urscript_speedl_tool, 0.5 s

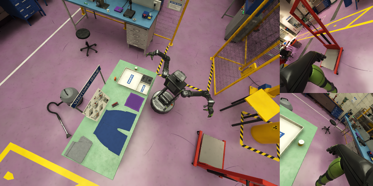R 277 1619 1389, 0 100 0, -82 0 58, 96, tips 15 -12 123, 21 106 124, 4 106 125, -13 107 122, -28 104 102. L 1068 1619 436, 1 100 0, -40 1 91, 96, tips 15 12 123, 21 -106 124, 4 -106 125, -13 -107 122, -28 -104 102. Base. Camera 1893, 6 91 41, 100 -7 0

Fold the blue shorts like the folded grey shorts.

speedl(in_tool([-0.001, -0.001, 0.000, 0.00, 0.00, 0.00]), a=5) # right
rq_move(0) # right
set_thumb([0.000, 0.000, 0.000]) # right
set_index([0.000, 0.000, 0.000]) # right
set_middle([0.000, 0.000, 0.000]) # right
set_ring([0.000, 0.000, 0.000]) # right
set_little([0.000, 0.000, 0.000]) # right
speedl(in_tool([-0.001, 0.000, 0.000, 0.00, 0.00, 0.00]), a=5) # left
rq_move(0) # left
set_thumb([0.000, 0.000, 0.000]) # left
set_index([0.000, 0.000, 0.000]) # left
set_middle([0.000, 0.000, 0.000]) # left
set_ring([0.000, 0.000, 0.000]) # left
set_little([0.000, 0.000, 0.000]) # left
set_base([0.304, 0.076, -0.064])
